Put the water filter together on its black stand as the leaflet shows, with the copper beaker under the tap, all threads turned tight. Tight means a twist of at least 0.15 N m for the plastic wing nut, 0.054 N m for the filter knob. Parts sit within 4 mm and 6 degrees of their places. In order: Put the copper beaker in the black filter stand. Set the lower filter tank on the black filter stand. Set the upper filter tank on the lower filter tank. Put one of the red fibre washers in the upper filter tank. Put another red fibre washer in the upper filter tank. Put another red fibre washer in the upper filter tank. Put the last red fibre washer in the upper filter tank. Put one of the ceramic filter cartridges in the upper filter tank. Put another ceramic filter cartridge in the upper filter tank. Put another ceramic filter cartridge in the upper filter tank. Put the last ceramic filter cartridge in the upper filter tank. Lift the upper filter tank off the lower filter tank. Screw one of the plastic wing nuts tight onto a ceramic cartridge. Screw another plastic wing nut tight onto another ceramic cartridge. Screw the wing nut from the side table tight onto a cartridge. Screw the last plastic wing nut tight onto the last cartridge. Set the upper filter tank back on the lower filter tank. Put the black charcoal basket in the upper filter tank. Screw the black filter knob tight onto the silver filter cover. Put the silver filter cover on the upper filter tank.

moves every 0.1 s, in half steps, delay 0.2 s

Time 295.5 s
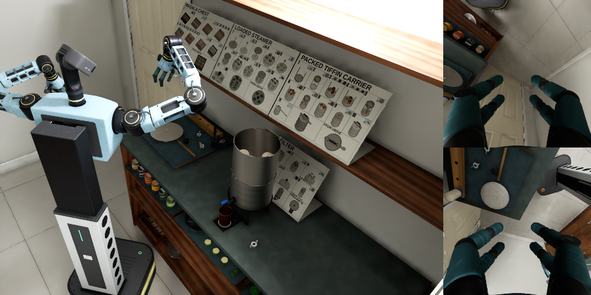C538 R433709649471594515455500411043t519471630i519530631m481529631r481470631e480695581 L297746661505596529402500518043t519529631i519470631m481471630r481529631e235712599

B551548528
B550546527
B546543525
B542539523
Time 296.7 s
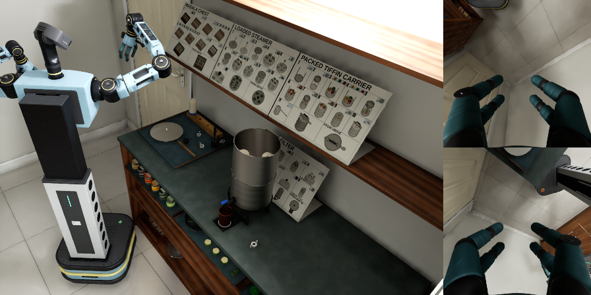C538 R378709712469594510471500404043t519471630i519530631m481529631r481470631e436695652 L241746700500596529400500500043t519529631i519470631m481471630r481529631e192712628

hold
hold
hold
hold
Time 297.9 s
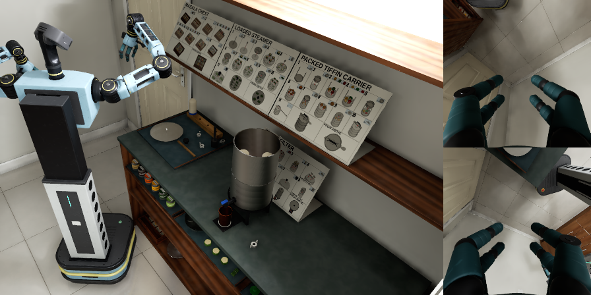C538 R379709711468594510470500405043t519471630i519530631m481529631r481470631e436695652 L242746700500596529400500500043t519529631i519470631m481471630r481529631e192712628

R541608469500550500500
R551620471500558500500
R561624480500562500500
R570620492500564500500
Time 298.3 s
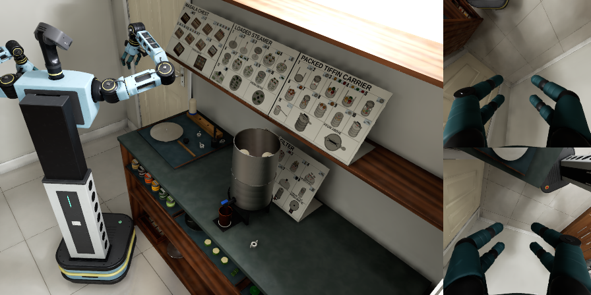C538 R383722708471594516452501412043t519471630i519530631m481529631r481470631e442702644 L242746700500596529400500500043t519529631i519470631m481471630r481529631e192712628

R580614504498564500500
R588612512498562500500
R592610517500562498500
R594608519500562498500
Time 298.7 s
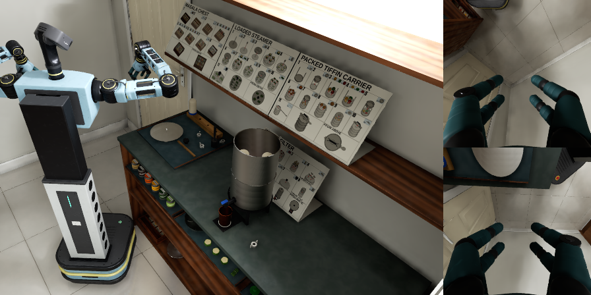C538 R394742707479594526424500436043t519471630i519530631m481529631r481470631e446711631 L242746699500596529400500500043t519529631i519470631m481471630r481529631e192712628

R594608517500564498500
R592608519500564498500
R594608519500564498500
R593606521500564498500
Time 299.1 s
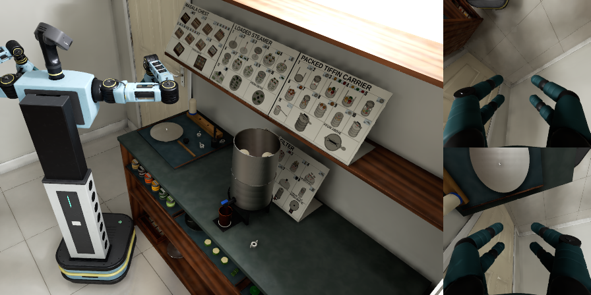C538 R410761710489594531406499467043t519471630i519530631m481529631r481470631e447714623 L242746700500596529400500500043t519529631i519470631m481471630r481529631e192712628

R597600525500564498500
R599588529500562498500
R607566537502562498500
R613544545502562498500
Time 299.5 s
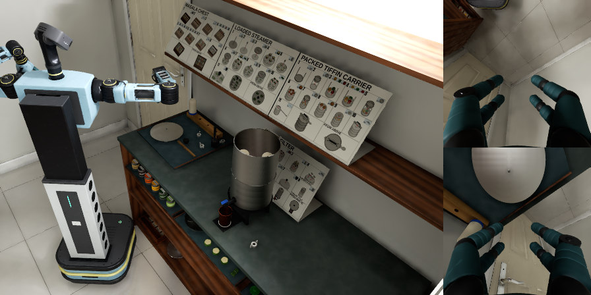C538 R426780714501595532400500504043t519471630i519530631m481529631r481470631e447715624 L242746700500596530400500500043t519529631i519470631m481471630r481529631e192712628

R613524549502558498500
R605512549500552498500e490496562
R581504540500540498500e490494554
R557498530500530498500
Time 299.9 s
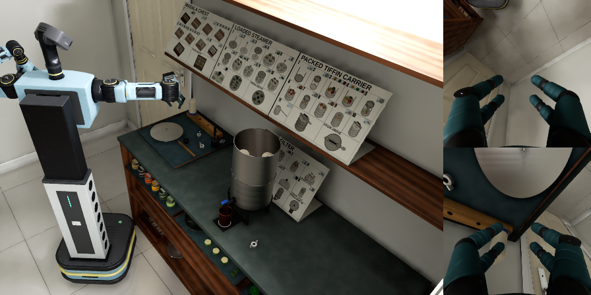C538 R445789721512595530408500538043t519471630i519530631m481529631r481470631e446716631 L242746700500596530400500500043t519529631i519470631m481471630r481529631e192712628

R530496517
hold
hold
hold
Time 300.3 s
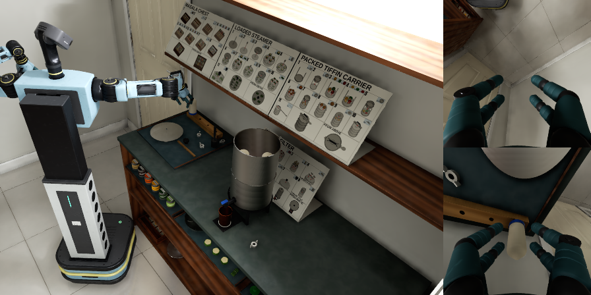C538 R456790727518595526417500556043t519471630i519530631m481529631r481470631e444716638 L242746700500596529400500500043t519529631i519470631m481471630r481529631e192712628

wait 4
R498498500
hold
hold
hold
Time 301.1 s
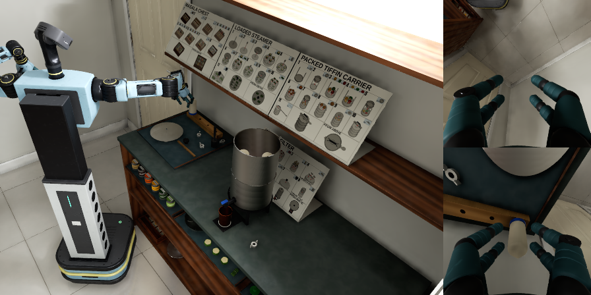C538 R457790727519595526417500556043t519471630i519530631m481529631r481470631e444716639 L242746700500596529400500500043t519529631i519470631m481471630r481529631e192712628

R504502506t500493500i500506500m500506500r500494500
R512508516
R525516537
R535522551
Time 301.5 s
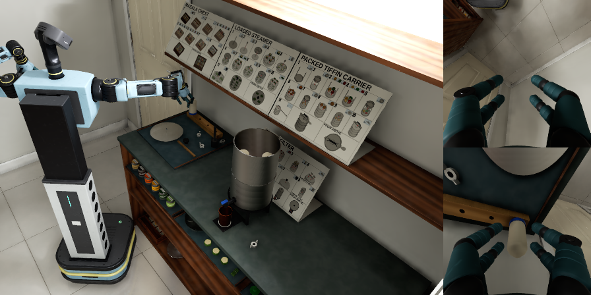C538 R457790728518595526417500556048t519468631i519532631m481532631r481468631e444716639 L242746699500596529400500500043t519529631i519470631m481471630r481529631e192712628

R540524559
R538522555
R529516543t500500501i500501501
R519510527
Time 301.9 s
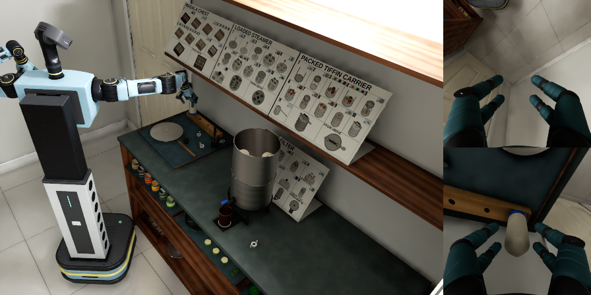C538 R463794736518595526417500556055t519464630i519535630m481535631r481465631e441717649 L242746700500596530400500500043t519529631i519470631m481471630r481529631e192712628

hold
hold
R500498500
hold
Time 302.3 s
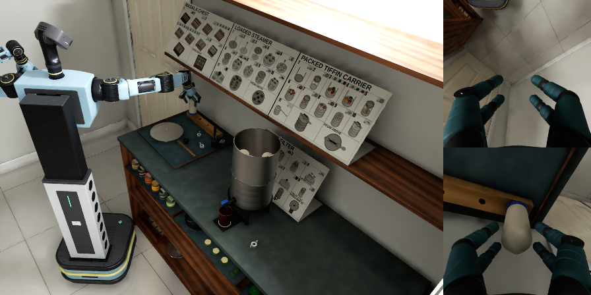C538 R466796741518595526417500556056t519464631i519536631m481535631r481465631e437720656 L242746700500596529400500500043t519529631i519470631m481471630r481529631e192712628

hold
hold
Rt500505500i500495500m500495501r500505501
Rr500505501
Rt500505500i500495500r500505500
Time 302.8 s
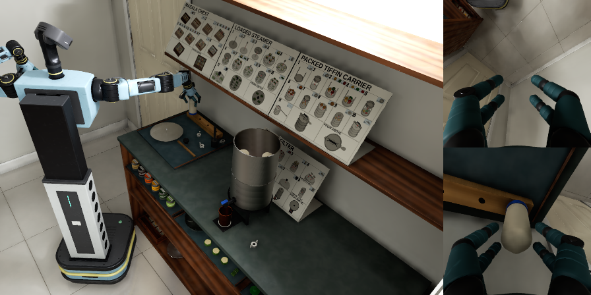C538 R466796741518595526417500556056t519464631i519536631m481535631r481465631e436720657 L242746700500596529400500500043t519529631i519470631m481471630r481529631e192712628

Rt500505500i500495500m500495500r500505500
Rt500505500i500494500m500495500r500506500
Rt500506500i500494500m500494500r500506500
Rt500506500i500494500m500495500r500506500
